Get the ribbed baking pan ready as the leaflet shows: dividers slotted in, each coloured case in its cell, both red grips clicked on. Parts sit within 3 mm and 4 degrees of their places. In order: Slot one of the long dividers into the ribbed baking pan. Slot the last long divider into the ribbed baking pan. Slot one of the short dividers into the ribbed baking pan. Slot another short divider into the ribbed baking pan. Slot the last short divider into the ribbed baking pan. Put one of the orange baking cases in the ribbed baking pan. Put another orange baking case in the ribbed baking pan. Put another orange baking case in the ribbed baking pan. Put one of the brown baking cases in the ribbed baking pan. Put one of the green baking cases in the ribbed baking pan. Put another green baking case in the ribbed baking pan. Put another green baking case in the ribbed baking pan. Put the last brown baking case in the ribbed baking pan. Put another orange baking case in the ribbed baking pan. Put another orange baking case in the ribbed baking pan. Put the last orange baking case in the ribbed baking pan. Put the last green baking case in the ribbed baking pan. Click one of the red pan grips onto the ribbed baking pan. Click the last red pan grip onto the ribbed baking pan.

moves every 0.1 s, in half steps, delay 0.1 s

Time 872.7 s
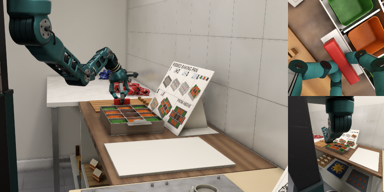C511 R475584656513599494428505431007t500496644i522513652m494503648e435544587

Ri448470446
hold
R500518500
R500508500
R500498500
R499490497
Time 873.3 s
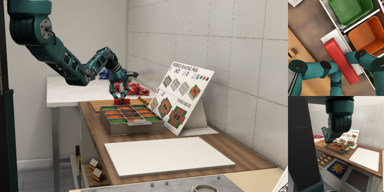C511 R475584656512599493428504431007t500496644i522513652m494503648e435544587

R499488497
hold
R500498500
hold
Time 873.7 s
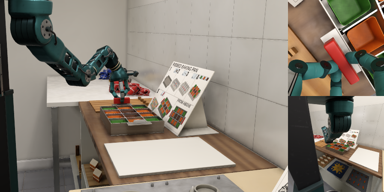C511 R475583656512599493428504431007t500496644i522513652m494503648e435544587

hold
R500508500
R500516500
R500520500
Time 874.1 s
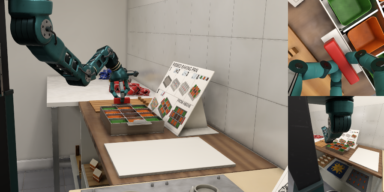C511 R475583656512599493428504431007t500496644i522513652m494503648e435544587

R500522500
R500530500
R500536500
R500538500
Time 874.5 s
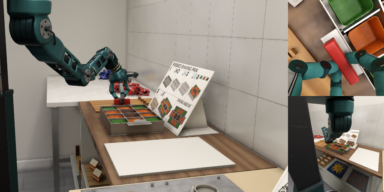C511 R475584656513599494428505431007t500496644i522513652m495503648e435544587

hold
R500536500498500504500
Ri448470447
R500534500
R500524500
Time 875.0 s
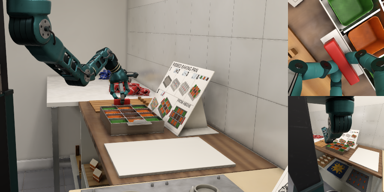C511 R475584656513599494428505431007t500496644i522513652m495503648e435544587

R500512500
R500500500
R498490499
R498488499
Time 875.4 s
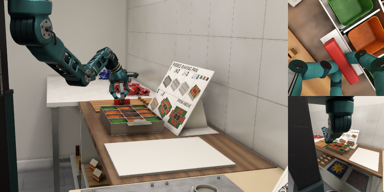C511 R475584656512599493428504431007t500496644i522513652m495503648e435544587

Ri448470446
hold
Rm538478452
Rt500524480i448470447m537478453
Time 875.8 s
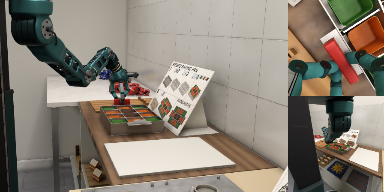C511 R475584656512599493428504431007t500496644i522513652m495503648e435545587

Rt500515489i456475464m529483470
Rt500493502i480488489m504498494
Rt500477507i501500499m483510503
Rt500476508i504502500m479512504
Rt500478506m478513505
